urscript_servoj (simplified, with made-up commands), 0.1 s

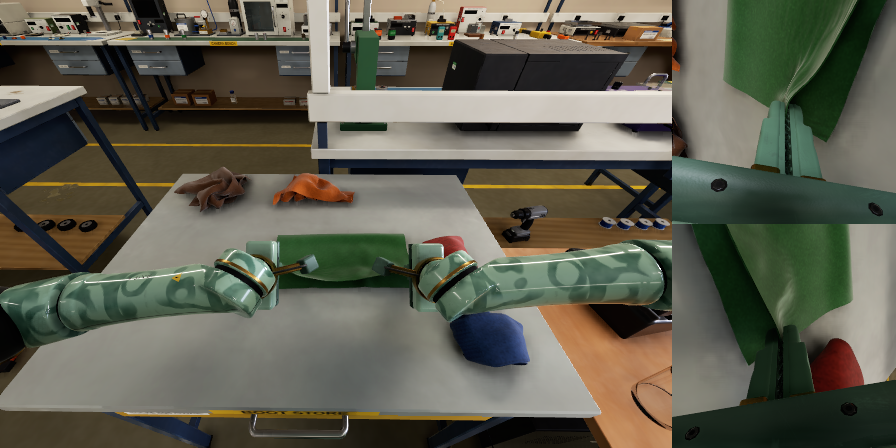R joints 92 43 -104 127 56 -95 35, 522 -155 830, 67 0 -75, 75 0 67, 2. L joints 73 38 -82 125 58 -109 28, 524 125 835, 67 0 -74, -74 0 -67, 2. Torso joints 230. Base. Head 0 43. Camera 197 0 1269, 73 0 -68, 0 -100 0
right: servoj([1.6057, 0.7485, -1.8164, 2.2176, 0.9837, -1.6583, 0.6073])
right: rq_move(251)
left: servoj([1.2742, 0.6592, -1.4327, 2.1831, 1.0077, -1.9007, 0.4879])
left: rq_move(250)
set_torso([0.230])
set_base([0.000, 0.000, 0.0000])
set_head([-0.0003, 0.7519])

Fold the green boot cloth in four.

right: servoj([1.6058, 0.7476, -1.8163, 2.2169, 0.9850, -1.6591, 0.6068])
right: rq_move(255)
left: servoj([1.2716, 0.6605, -1.4341, 2.1835, 0.9990, -1.8977, 0.4886])
left: rq_move(255)
